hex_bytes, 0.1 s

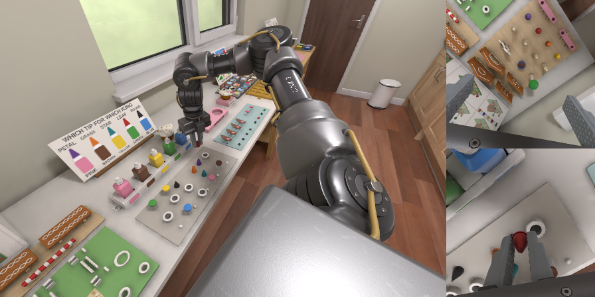R -103 470 560, 0 100 0, 78 0 62, 18. L -489 220 -112, 0 100 -1, 15 -1 -99, 110. Base. Camera 552, 0 67 75, 100 0 0

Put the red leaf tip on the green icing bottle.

8B772E767800800800E27800800800800800800000800800800
